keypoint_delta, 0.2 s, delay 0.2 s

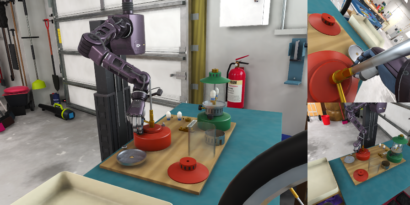R -70 367 894, 0 100 0, -25 0 -97, 20, tips 12 23 104, 20 56 105, 5 56 105, -9 36 47, -18 35 43. Base. Camera 1281, -1 28 96, 100 4 0

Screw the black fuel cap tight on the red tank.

R500499500483501507518501493t500496500i500504500m500504500r500500500l501499500 B500500500
